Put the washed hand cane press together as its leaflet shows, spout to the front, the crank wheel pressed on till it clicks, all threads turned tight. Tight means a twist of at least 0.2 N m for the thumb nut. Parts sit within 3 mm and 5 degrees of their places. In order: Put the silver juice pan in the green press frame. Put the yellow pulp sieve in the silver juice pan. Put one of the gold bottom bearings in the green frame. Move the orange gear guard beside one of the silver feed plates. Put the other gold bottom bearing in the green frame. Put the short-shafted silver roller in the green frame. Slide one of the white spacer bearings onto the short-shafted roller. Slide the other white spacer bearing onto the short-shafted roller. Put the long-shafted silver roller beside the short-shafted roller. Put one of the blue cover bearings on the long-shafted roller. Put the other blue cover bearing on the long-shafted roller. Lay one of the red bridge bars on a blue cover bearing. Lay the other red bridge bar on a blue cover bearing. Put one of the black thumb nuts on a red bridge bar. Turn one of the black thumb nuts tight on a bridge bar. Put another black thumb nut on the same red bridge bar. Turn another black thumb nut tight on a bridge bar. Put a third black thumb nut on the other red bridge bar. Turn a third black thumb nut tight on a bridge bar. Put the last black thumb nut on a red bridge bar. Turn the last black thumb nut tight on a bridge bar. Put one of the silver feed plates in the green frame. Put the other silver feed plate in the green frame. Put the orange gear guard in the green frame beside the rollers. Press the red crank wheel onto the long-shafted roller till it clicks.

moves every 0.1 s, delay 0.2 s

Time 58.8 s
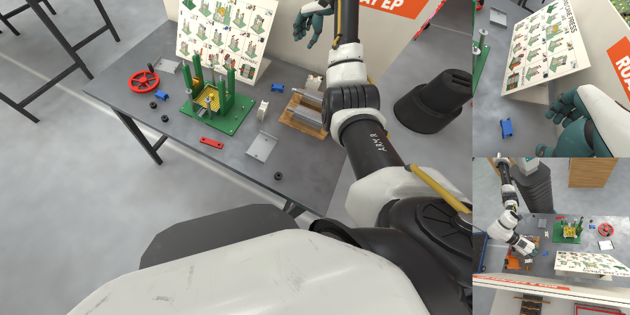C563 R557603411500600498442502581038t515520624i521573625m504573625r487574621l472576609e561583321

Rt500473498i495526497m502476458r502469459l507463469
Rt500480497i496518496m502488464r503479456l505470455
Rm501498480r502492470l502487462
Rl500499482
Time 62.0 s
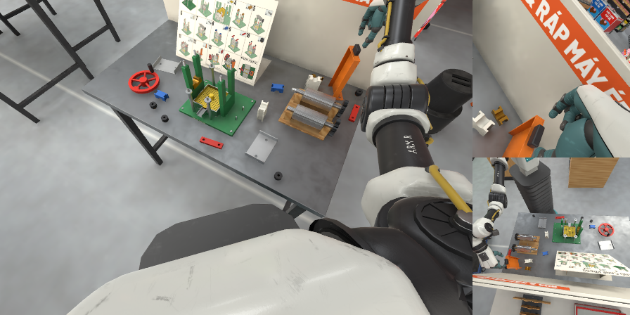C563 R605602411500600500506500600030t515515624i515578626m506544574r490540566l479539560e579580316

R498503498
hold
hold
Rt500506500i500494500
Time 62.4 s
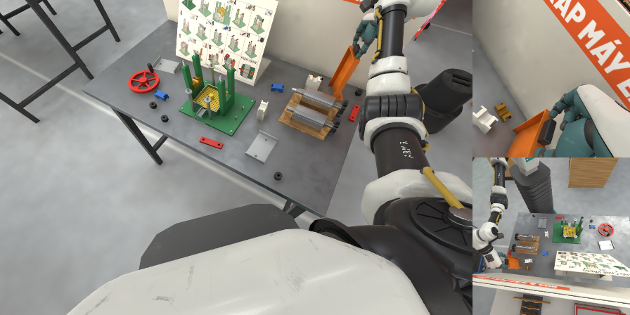C563 R605610411500600500506500600030t515515624i515578626m506544574r490540566l479539560e579583315

Rt500504500i500495500
Rt501519496i501481496m500500498r500500498l500500498
Rt500504500i500494500m500500501r500500499l500500499
Rt500499500i500499500m500500501
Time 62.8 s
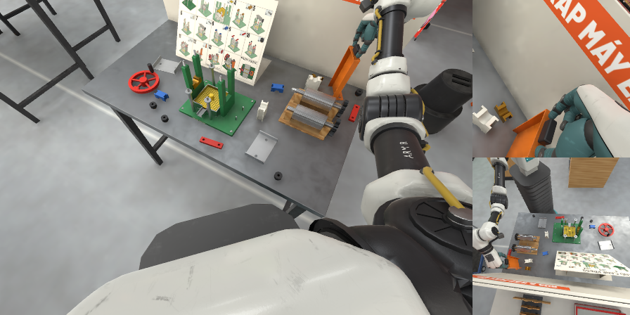C563 R605610411500600500506500600025t515519624i515574626m506544574r490540566l479539560e579583315

Rt501514497i502484496m500500499r500500499
Rt503533489i505467487m500500497r500500497l501500498
Rt505544480i507458479
R500497498m500500497r500500497l501501497
R499492498t505544480i508459479m500500497r500500497
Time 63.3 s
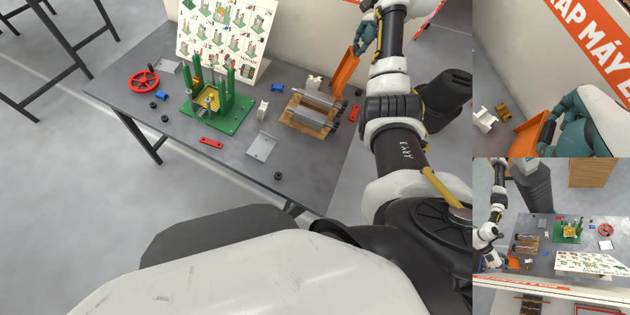C563 R605610411500600500506500600018t515523624i515568625m506543573r490540564l479539559e579583315

R499485498t504541482i507460480m500500497l500500498
R499480498t504537485i506462483m500500497r500500497l500500498
R499479498t503532488i505467487m500500497l500500498
R499485498t503527491i504472490m500500497r500501497l500501498
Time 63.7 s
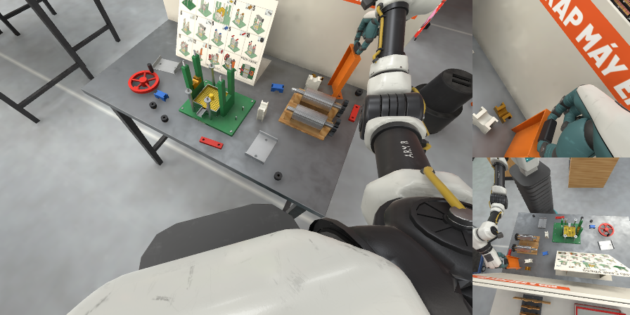C563 R605607411500600500506500600016t515525624i515569625m506543569r490540561l479540555e579582315

R499493498t503523493i503476492m500500497l500501498
Rt502520495i502479494m500500497l500501498
Rt502518495i501481494m500501498r499501499
R498495498t503522494i502478493m500501498l500501499
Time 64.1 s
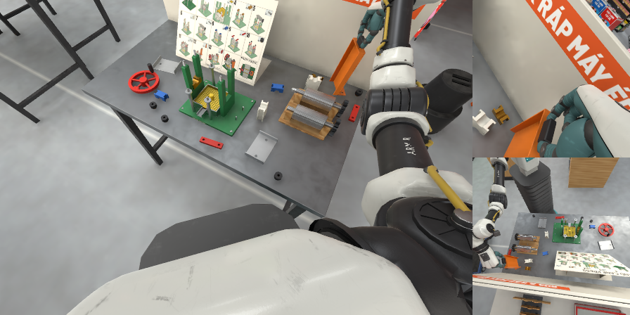C563 R605602411500600500506500600017t515524624i517569625m506544565r491541558l479541553e579580316

R495485498t503524493i503477493r499501499l500501499
R491474497t503527492i504474491m500501499r500501499
R479466496500498499500t503529490i505472489r500502499
R466464494500497498500
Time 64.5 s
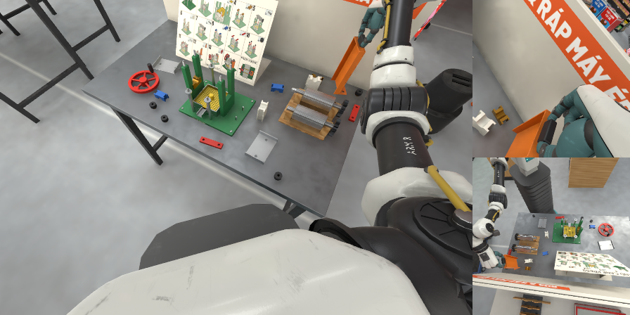C563 R604600411500600500506500600018t515524624i515569625m506545563r490541557l478542551e578579316

R456467494500496498500
R450472493499495499500t505533488i501467486
R447477493499495499500t507538485i500463483
R446481492500495498500
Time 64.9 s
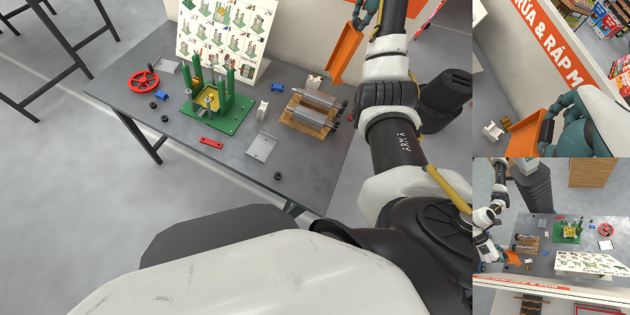C563 R591586410502600500502500600017t514524624i521568625m506545562r490543556l478542551e573579319

R444486492500495498500t506536486i505466485
R445490492499495499500t505532488i504470488
R445494492499494499500t504528491i503474491
R448499493499495498500t503526492i501475491
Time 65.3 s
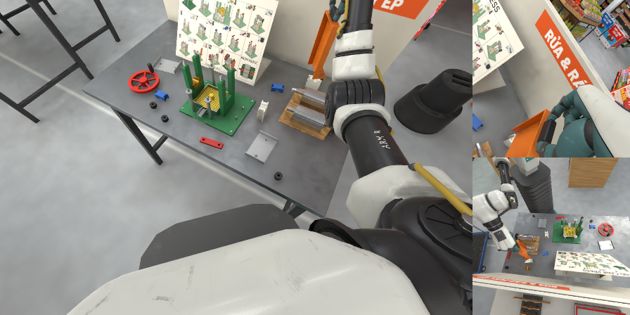C563 R568579407505600500495500600018t515524624i516568625m506545562r490543556l478542551e559581322

R459506494499496499500t504528491i498473490
R471511495499497499500t504527492i503474491
R486508497t502524493i504477493
Rt501522494i504479494
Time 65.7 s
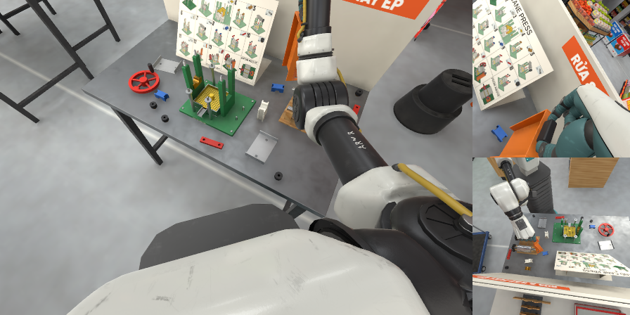C563 R547579404507600500487501599018t517524624i515568625m506545562r490543556l478542551e545584323

Rt500521494i503480494
Rt500520494
Rt500521494i503479493 B499500500
Rt500522494i503477493 B492499500
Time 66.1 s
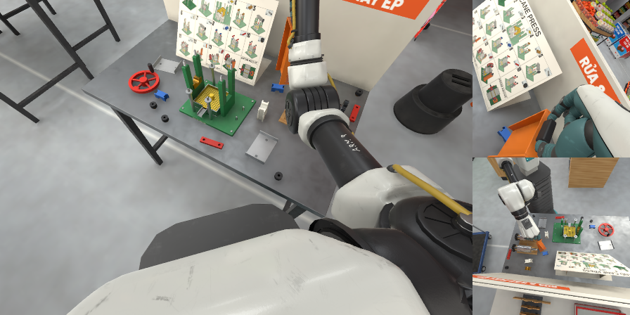C563 R544582404507600499486502599018t518524624i516569625m506545562r490543556l478542551e542586322

Rt500524493i503475492 B479497500
Rt501526492i504474491 B465495500
B454494500
Rt500525492i504476492 B446493500
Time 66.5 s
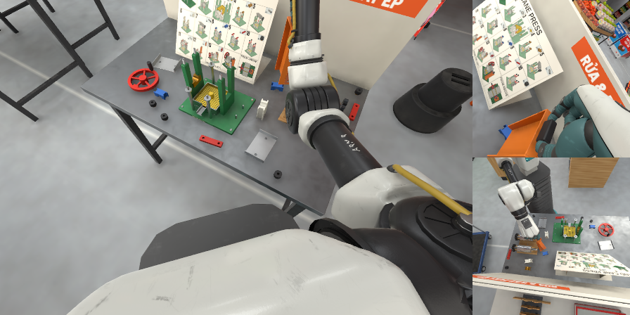C563 R544583403507600498486503599018t517524624i514569625m506545562r490543556l478542551e543586319

R499497497501500500500 B442492500
Rt501526492i502474491 B444492500
B450493500
B460494499
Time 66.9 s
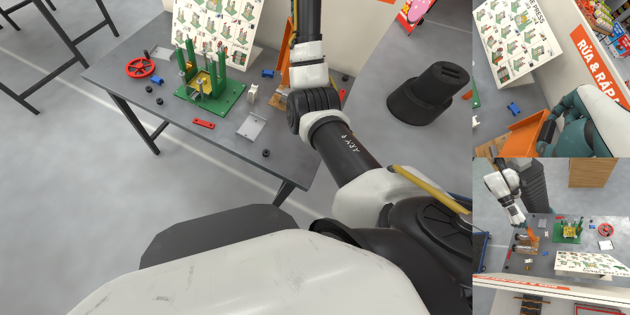C563 R544581403507600500486501599018t516524624i515569625m506545562r490543556l478542551e542586322

Rt501524493i504476492 B472496500
Rt501523494i504477493 B486498500
Rt501522494i504478493
hold
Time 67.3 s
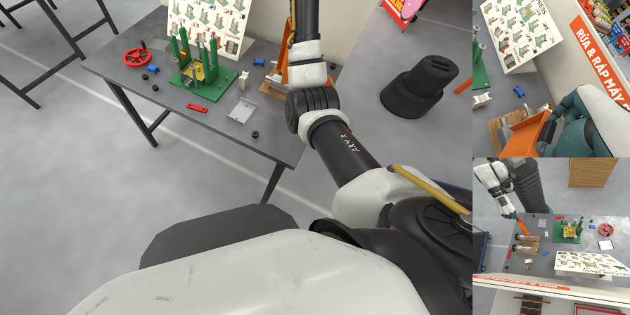C563 R543581404507600500486501599018t516524624i514569625m506545562r490543556l478542551e541586324

hold
R500497497
Rt501523493i503477492
hold
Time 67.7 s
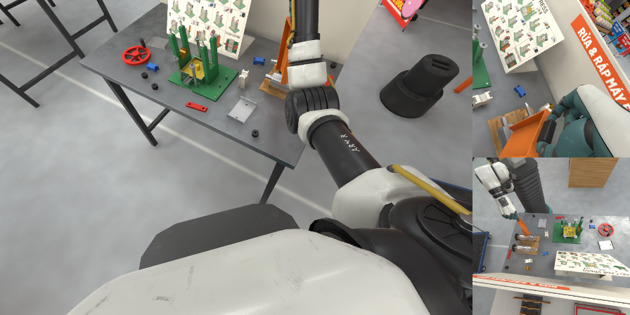C563 R543582404507600499486502599018t515524624i515569625m506545562r490543556l478542551e542586321

Rt501524493i503476492
Rt502525492i504475492
hold
hold
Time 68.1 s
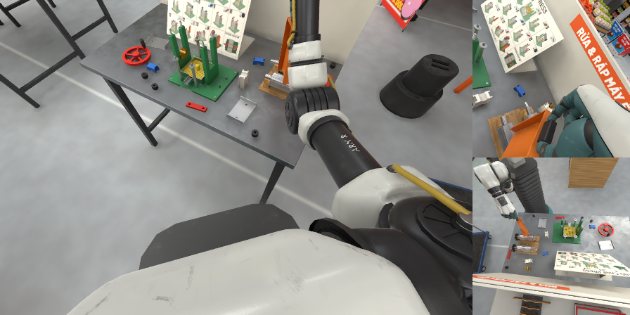C563 R543582404507600500486501599018t515524624i515569625m506545562r490543556l478542551e542586322

R493500494
R484504489500500501500
R474506485501499502500t502523493i503476492
R469506482
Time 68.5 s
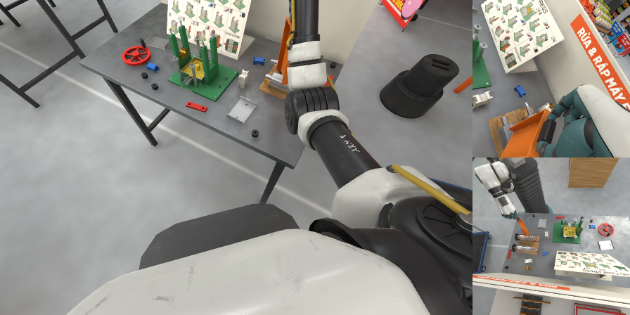C563 R542582403507600500486501599018t515524624i516569625m506545562r490543556l478542551e541587321

R473513484500499501500
R480524489
R490532493500500501500
R496534496
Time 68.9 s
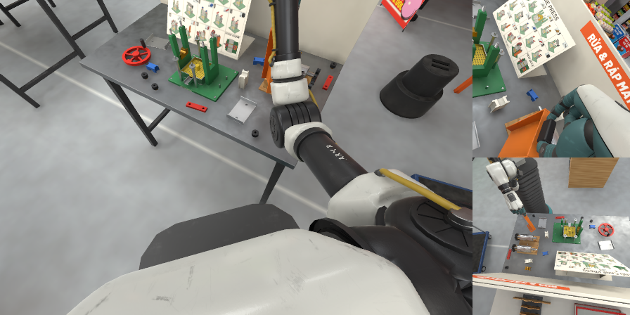C563 R531587397505600501485500599018t515524624i516569626m506545562r490543556l478542551e534594317

R498529498
R498522499
R498512499
R499504498
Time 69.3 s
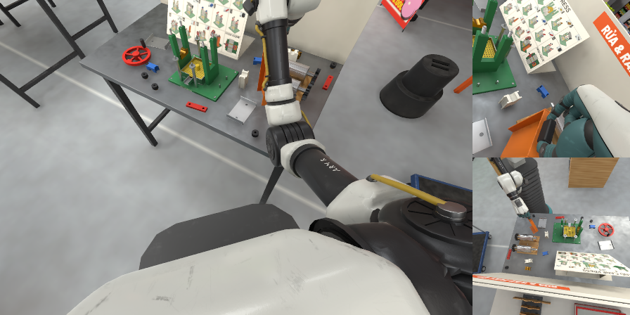C563 R528602395504600500485500599018t515524624i516569626m506545562r490543556l478542551e533603310

hold
hold
R499500499501499499500
R499503499502498498500
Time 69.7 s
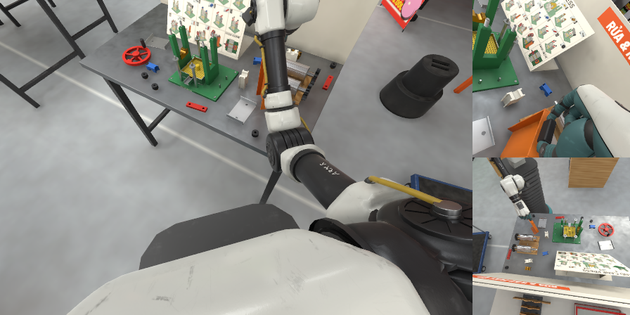C563 R528606395504600501485500599018t515524624i516569626m506545562r490543556l478542551e533605308

R499505499
R500506499t502518495i502481494
Rt500506499i500493499
Rt500499500i500501500
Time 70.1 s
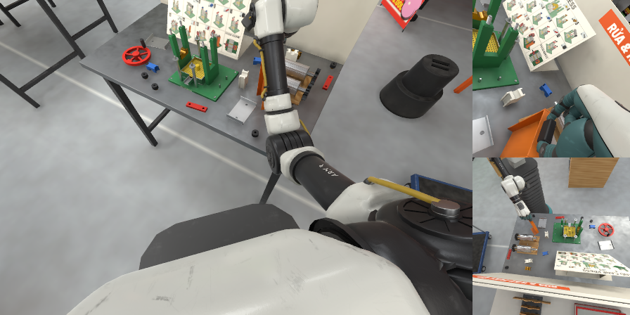C563 R528608395505600502483499599018t515524624i516569626m506545562r490543556l478542551e533606307

R499497498t500497500i500503500
Rt500496500i500505500
Rt500493500i500507500m500499505r500498504l501498502
Rt500495500i499505500m500498507r500499503l500499503
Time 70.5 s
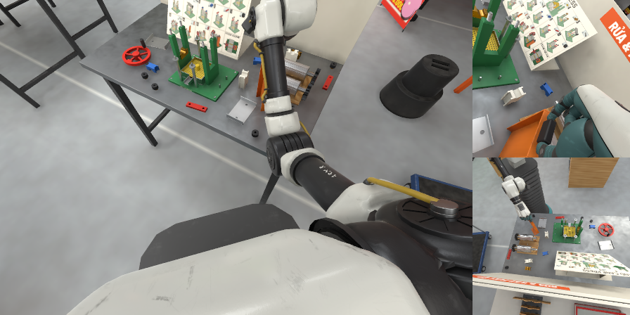C563 R528609395505600502483499599021t515522624i516571626m506545562r490543556l478542551e534607306

Rt500497500m500499508r500498507l501498506
Rm500500507r500500504l500499503
Rm500500505r500499503
Rr500500502l500499503
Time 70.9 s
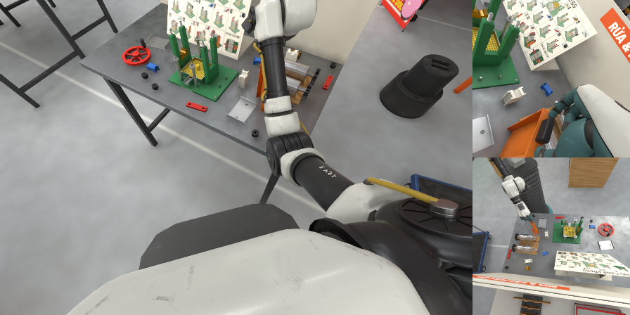C563 R528609395505600502483499599029t515516624i516577626m506543569r490542560l478541554e534607306

Rt500501500r500500502l501499503
Rr500500502
Rr500500502l500500502
hold
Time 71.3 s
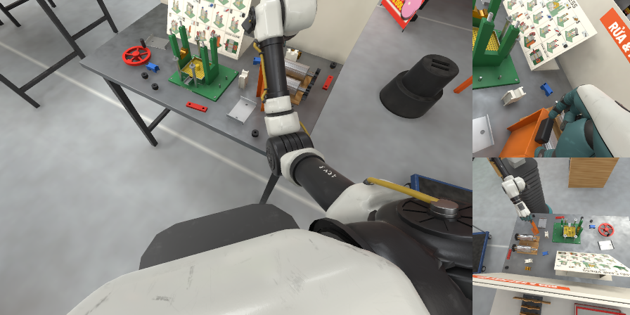C563 R528609395505600502483499599029t515516624i515577626m506543574r490541564l478539558e534607306

Rr500499501
R498499499499499502500
R497500499498499504500t500501500i500498500
R498500499498499504500t500510500i500495500
Ri500495500
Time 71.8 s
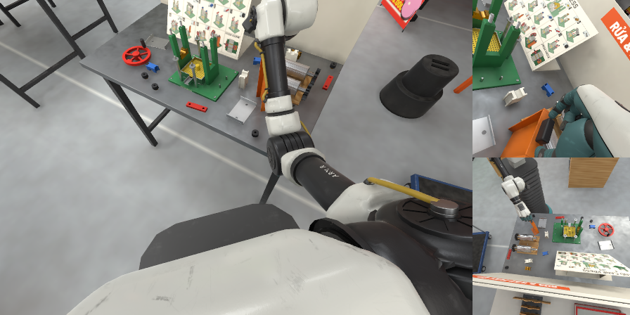C563 R528609395503600501482499598028t515517624i515577626m506543574r490540566l478539560e534607307

R499498499500500501500t500504500i500494500
Rt500498500i500494500
Rt501509498i501489498l501500499
Rt503530490i503474491m500500497r500500498l501500497
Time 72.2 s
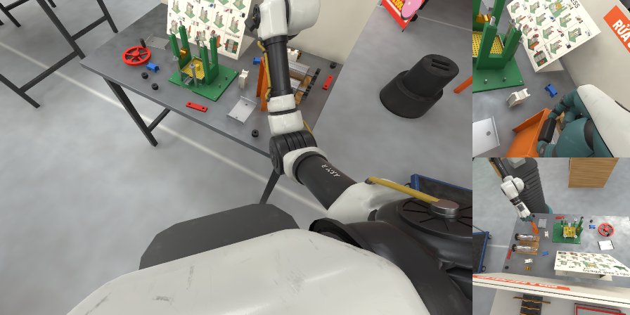C563 R528610395500600500482500598020t515523625i515572626m506543574r490540566l478539560e535606307

Rt505544481i506462482r500500497
Rt505542482i506463483m500500497
R499494498t504540483m500500497r500500497l501501497
R499488498t504536485i506466485m500500497r500500497
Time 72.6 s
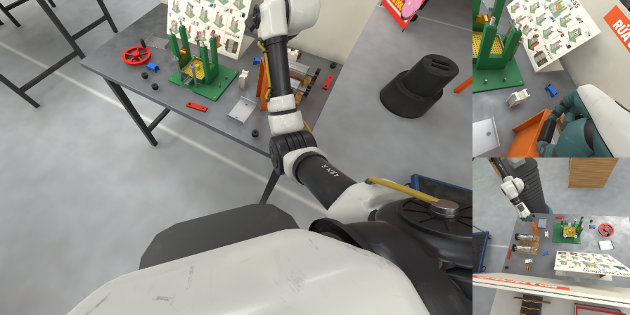C563 R527610395500600500482500598016t515525624i515569625m506543571r490540564l479539557e535606307

R499482499t503532488i505470488m500500497
R499479499t502527491i504475491m500500497r500500497l500500498
R499482499t502522494i502479494m500500497l500500498
Rm500500497r500501497l500500498
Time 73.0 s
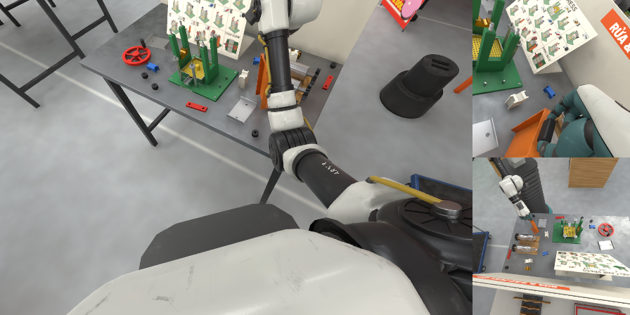C563 R527605395500600500482500598016t515525624i520569626m507544568r490540561l479540555e535605308

Rt506522493m500500497l500501498
Rt504521494i501481494m500501498
Rt503520495i501482495r499501499
R500489499t502522494i502479494m500501499l500501499
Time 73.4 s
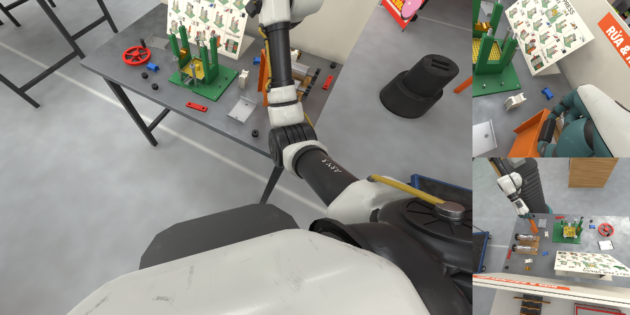C563 R527602395500600500482500598017t515525624i516570626m507544564r490541558l479540552e535603310

R500476499t502524493i504477493r500501499
R501463501501502500500i504478493r500501499
R503453504501505500500t502522493
R507452508501510499500
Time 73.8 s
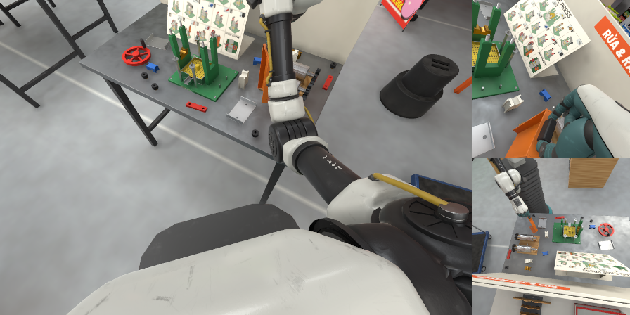C563 R528596395500600500482500598017t516525624i515570626m507545563r490542557l478541551e534601312

R511458514502514499500
R515468519504519499500t502525492i503477492r500501499
R518478523505522498500t501526492i503476492
R519485524504523498500i503475492
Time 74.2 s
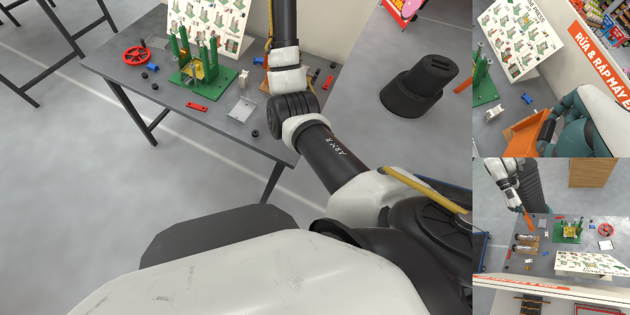C563 R532578401501600502500498600017t516525624i515570625m507545563r490542556l478542551e532588320

R519487525504524499500t502527491i504474492
R517485522505522498500
R514483517504518498500t502526492i504475492
R508486510503512499500t502525492
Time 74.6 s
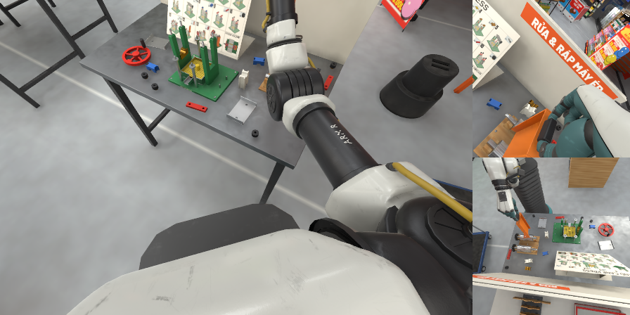C563 R541572412504600507534492594017t515525624i515570625m507545563r490543556l478542551e531577324

R503493503
Rt502524493i504477493
Rt501523493i504478493
Rt501522494i503479494
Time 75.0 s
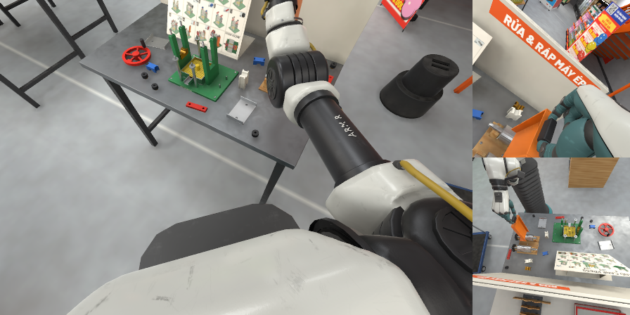C563 R544568417506599509547489588017t515525624i514570625m507545563r490543556l478542551e530570326

B501501501
Rt502523493i503478493 B505503502
B511505504
Rt502522494i504479494 B517508507
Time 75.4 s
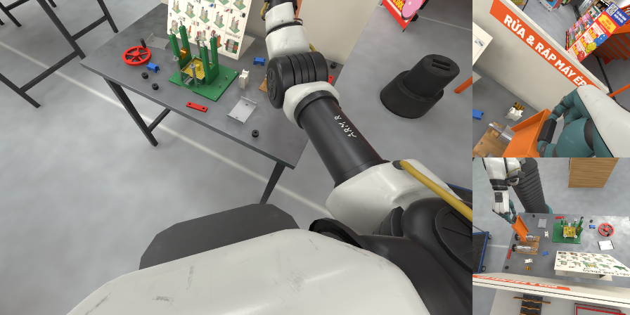C563 R544568417506599509547489588017t515525624i514570625m507545563r490543556l478542551e530570326

Rt502522493 B522511510
Rt502524493i503478493 B527514512
Ri502477493 B532516513
Rt502526492i502476492 B535518515
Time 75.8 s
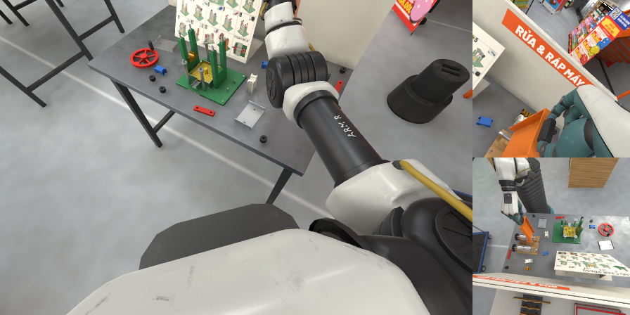C563 R543568417507599509547489588017t515525624i516570626m507545563r490543556l478542551e530570325

Ri503475492 B538519516
Rt502525492i504476492 B541521517
B543522518
B544522519
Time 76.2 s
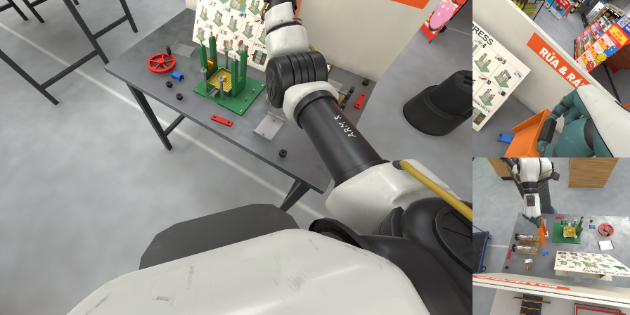C563 R543568417507599509547489588017t515525624i515570625m507545563r490543556l478542551e531570325

B545523520
Rt503526491i503475491 B545523520
Rt503527491 B544523519
Ri502474491 B543522518
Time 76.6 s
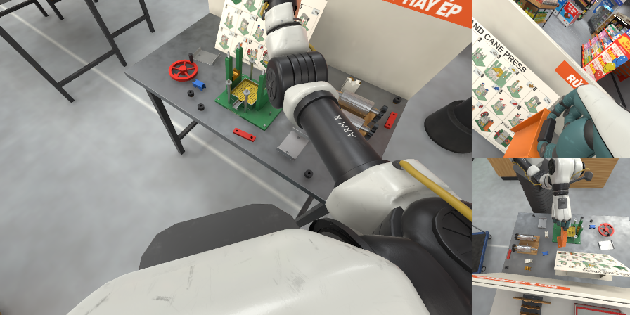C563 R544568417507599509547489588017t515525624i516570625m507545563r490543556l478542551e532570324

Rt504529490i502472490 B541521517
Rt504530489i503471489 B538520517
Rt503529490i504472490 B534518515
Rt503527491i503474491 B530515513
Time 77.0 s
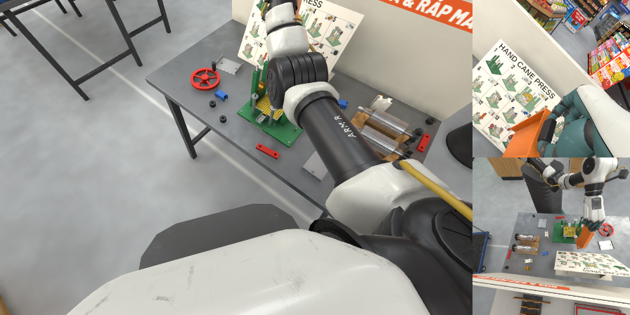C563 R544568416507599509547489588017t515525624i515570625m507545563r490543556l478542551e532570324

B526513511
B521510509
Rt503525492i502475492 B516508507
Ri502476492 B511505505
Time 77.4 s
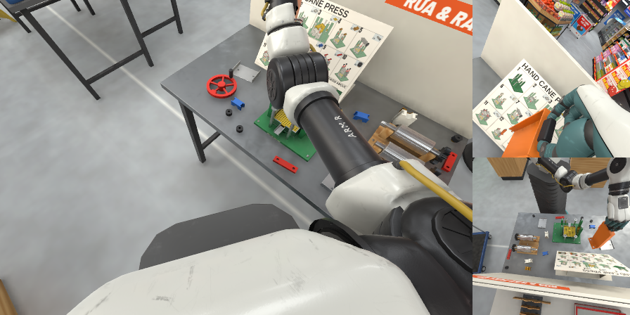C563 R544568416507599509547489588017t515525624i516570625m507545563r490543556l478542551e532570324

Rt503524492 B505503502
Rt502523493i504478493
Rt502522493i504479494
hold
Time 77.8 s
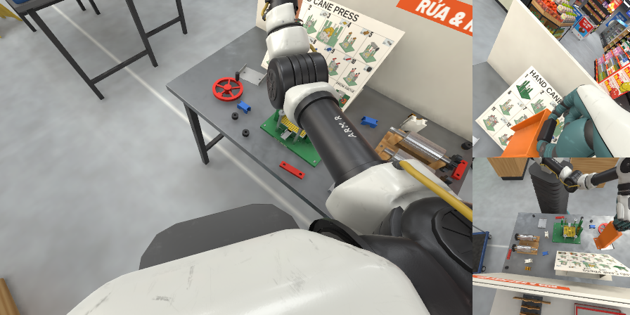C563 R544568416507599509547489588017t516525624i514570625m507545563r490543556l478542551e531570325

Rt502523493
Rt502525492i503476492
Rt502526491i503475491
Ri503474491
